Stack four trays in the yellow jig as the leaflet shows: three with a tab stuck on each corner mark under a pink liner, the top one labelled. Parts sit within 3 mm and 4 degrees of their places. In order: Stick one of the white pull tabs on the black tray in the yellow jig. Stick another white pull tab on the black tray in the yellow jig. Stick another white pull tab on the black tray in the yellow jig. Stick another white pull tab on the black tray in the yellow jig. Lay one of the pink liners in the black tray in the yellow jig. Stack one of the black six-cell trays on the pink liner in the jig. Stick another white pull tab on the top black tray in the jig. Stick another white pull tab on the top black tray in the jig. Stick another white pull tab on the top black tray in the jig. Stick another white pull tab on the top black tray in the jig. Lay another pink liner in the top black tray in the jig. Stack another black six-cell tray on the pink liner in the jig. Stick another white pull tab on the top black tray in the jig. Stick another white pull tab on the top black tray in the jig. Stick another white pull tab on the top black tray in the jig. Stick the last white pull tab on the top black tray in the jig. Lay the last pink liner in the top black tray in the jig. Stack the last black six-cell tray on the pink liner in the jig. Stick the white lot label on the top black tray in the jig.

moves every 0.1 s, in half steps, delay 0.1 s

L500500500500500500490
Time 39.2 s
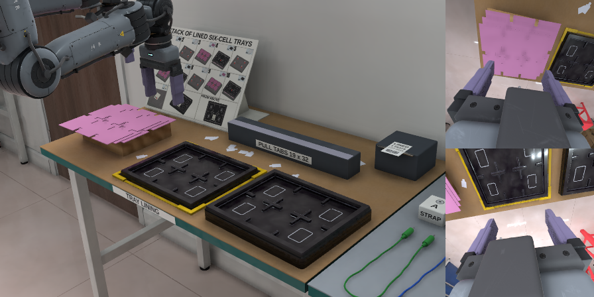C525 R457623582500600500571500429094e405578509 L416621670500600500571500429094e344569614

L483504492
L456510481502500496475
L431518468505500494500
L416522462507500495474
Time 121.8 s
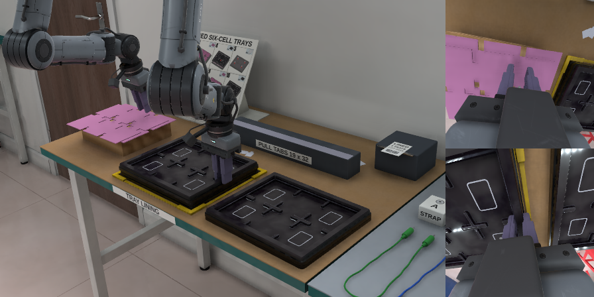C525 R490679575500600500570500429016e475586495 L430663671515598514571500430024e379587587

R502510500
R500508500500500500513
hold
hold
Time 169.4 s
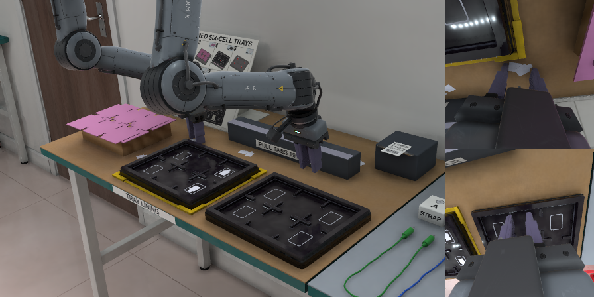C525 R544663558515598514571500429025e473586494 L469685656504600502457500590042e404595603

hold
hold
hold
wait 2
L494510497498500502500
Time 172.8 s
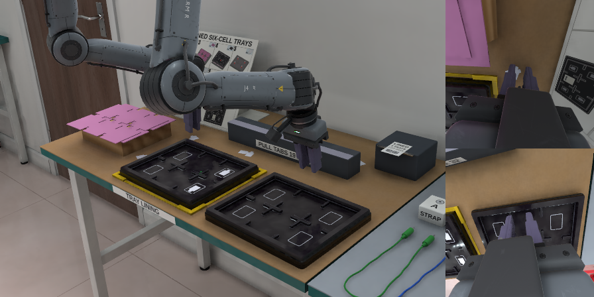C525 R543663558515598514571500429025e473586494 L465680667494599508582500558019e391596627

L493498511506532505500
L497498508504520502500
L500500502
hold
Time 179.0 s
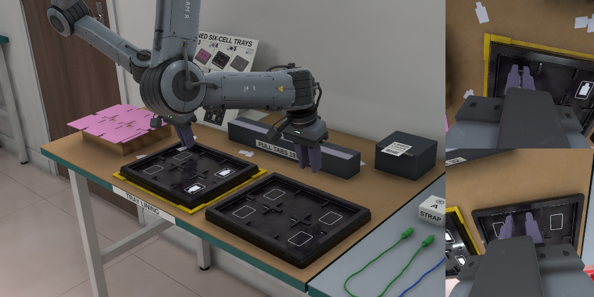C525 R543663557515598514571500429025e473586494 L465676630519596520571500429009e386584663

L500520498
L500522498
L500516500
L500510502
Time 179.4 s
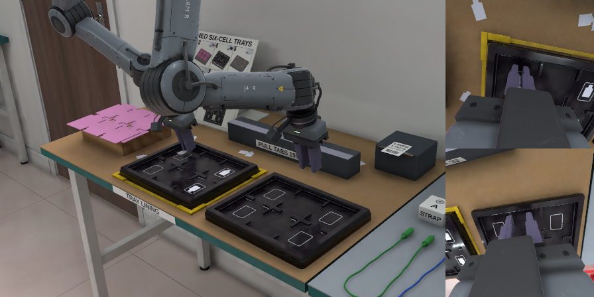C525 R543663557515598514571500429025e473586494 L465680629519596520571500429009e387585662

L500506500500500500506
hold
hold
hold
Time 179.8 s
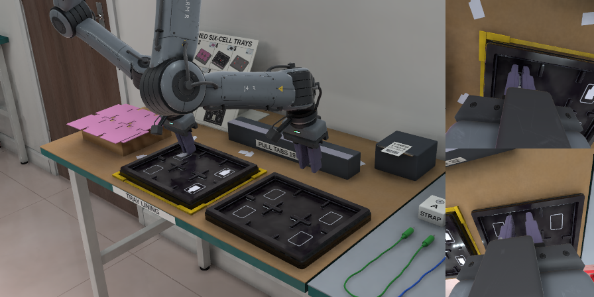C525 R543663557515598514571500429025e473586494 L465681629519596520571500429012e388585661

hold
L500496500
L496492498498500502500
L482494480489500511500e480506480
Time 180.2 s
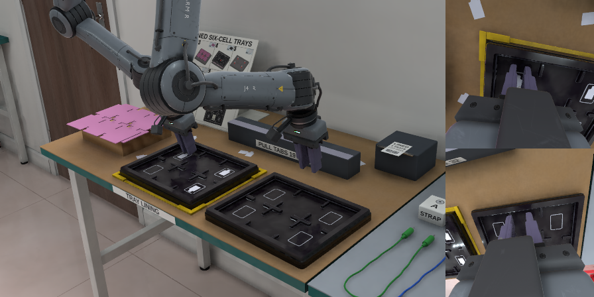C525 R543663557515598514571500429025e473586494 L465681629519596519571500429015e387585661

L468500466480500518500
L475502475484500514500
L489500491
hold
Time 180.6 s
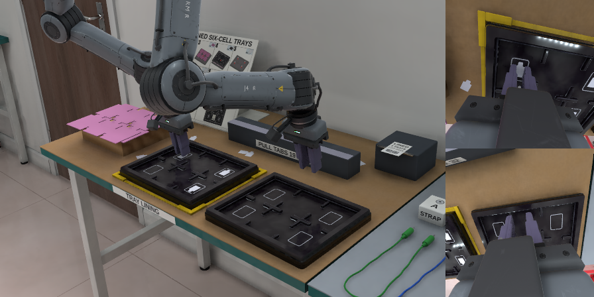C525 R543663557515598514571500429025e473585494 L460680624510599509571500429015e382587655

L500500500500500500497
L500502500500500500497
L502502500500500502500
L504506500491500511500
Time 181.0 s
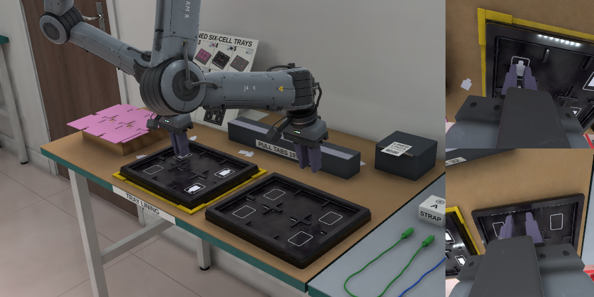C525 R543663557515598514571500429025e473585494 L460680624510599509571500429013e382588654

L500510500480500518500
L496514498485500512500
L496516500495500506500
L500510502
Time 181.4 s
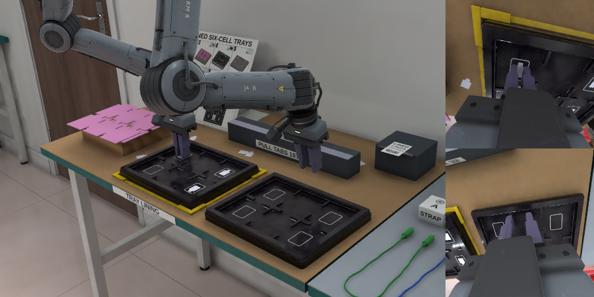C525 R544663557515598514571500429025e473585494 L460682624501600500571499429012e384591645

L500510502
L500510502500500500500
hold
hold
L500500502
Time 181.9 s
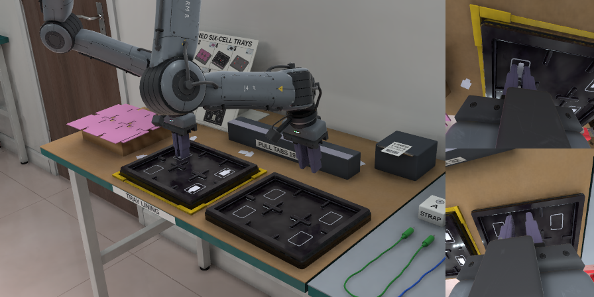C525 R543663558515598514571500429025e473585494 L460682624500600499570500429012e384591645

L500490504502500500513
L505474511506500497500
L508464515509500493500
L505476511505500494500
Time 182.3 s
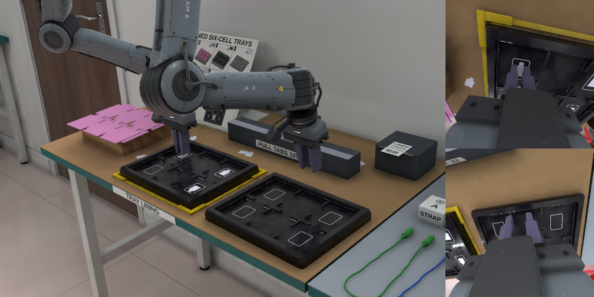C525 R543663557515598514571500429025e473586494 L461678626503600503570500429012e382591646

hold
hold
hold
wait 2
L508510499507500493500
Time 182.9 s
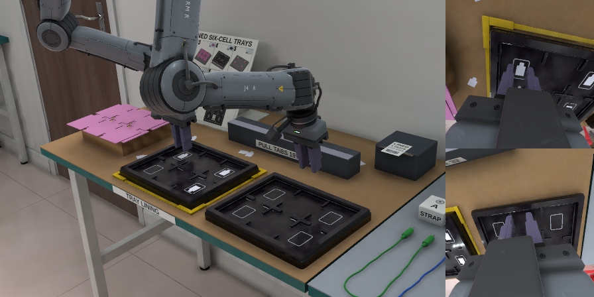C525 R543663558515598514571500429025e473585494 L461677627503600503570500429025e381590646

L512522501513500487500
L506524505511500491500
L500518502
L500512498
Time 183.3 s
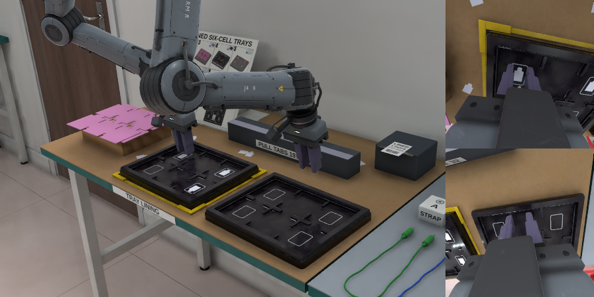C525 R543663558515598514571500429025e473585494 L463681627509599510571501429025e384588654

L500510498
L500506498
hold
L500504500500500500497
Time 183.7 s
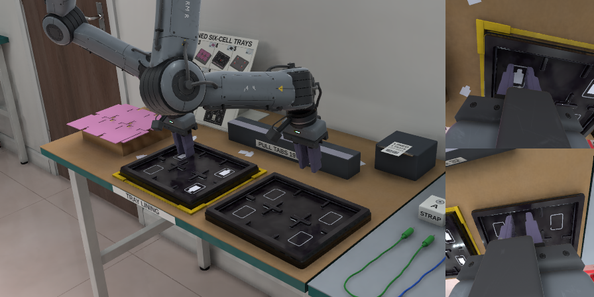C525 R543663558515598514571500429025e473585494 L463682627509599510571500429024e384588654

hold
hold
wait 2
L498506500500500498497
hold
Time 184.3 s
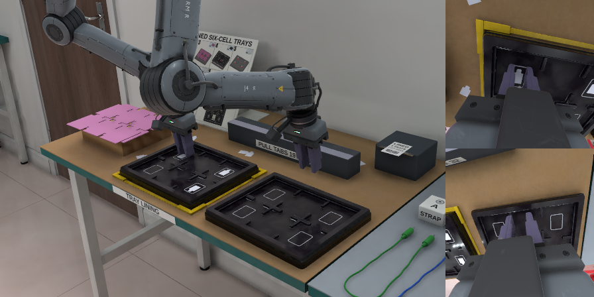C525 R543663558515598514571500429025e473585494 L463682627510599510571500429019e384588654

hold
hold
hold
L498508500500502502497
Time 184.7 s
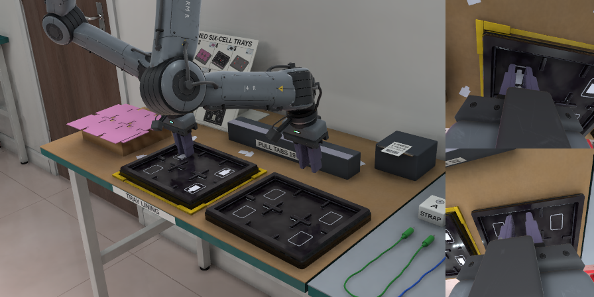C525 R543663558515598514571500429025e473585494 L463682627510599510571500429019e384588654

L498510500
L498510500500500500500e507498509
L496510502
hold
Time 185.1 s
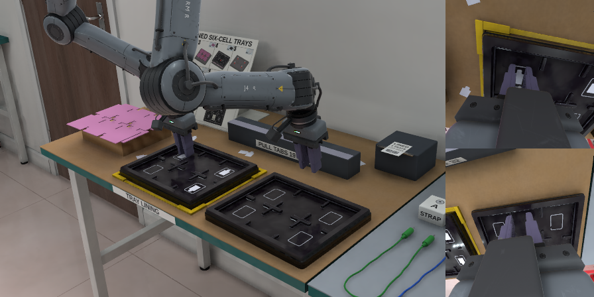C525 R544663558515598514571500429025e473585494 L463682627510599509570500429019e385588655

L494510503
L491510505
hold
hold
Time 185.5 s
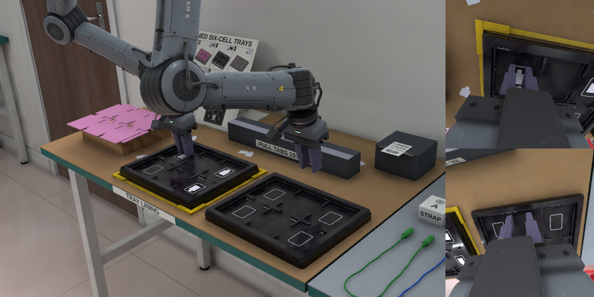C525 R544663557515598514571500429025e473586494 L463682627510599509570499429019e384588655

L491510505502498502496
L491508507502498502509
L493508507
L495508508
L497508510
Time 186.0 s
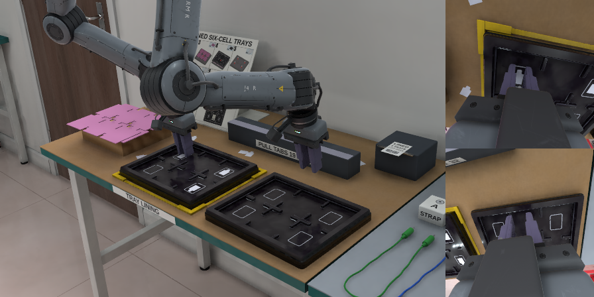C525 R544663557515598514571500429025e473586494 L463682627510599509571500429019e384588655

L499508510
hold
hold
hold
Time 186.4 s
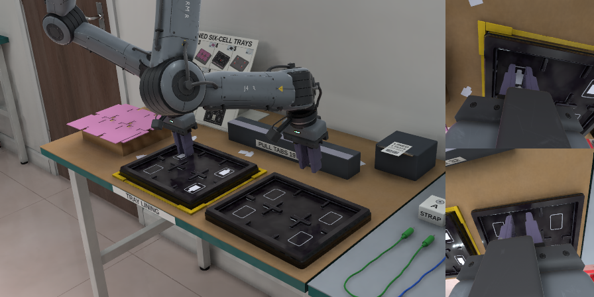C525 R543663557515598514571500429025e473586494 L463682628509599509571500429019e384588655

L501506508
hold
L501506508
L499506506502500498500
hold
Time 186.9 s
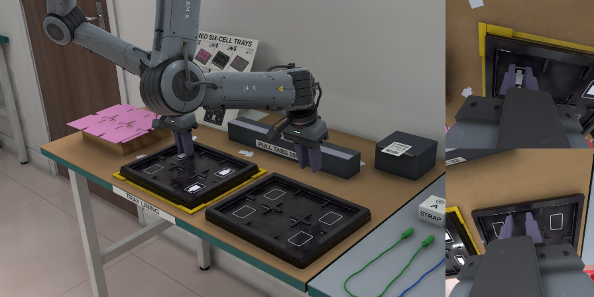C525 R543663557515598514571500429025e473586494 L463682628509599509571500429019e384588655

hold
L499506506
L501506506502500500500
hold
hold
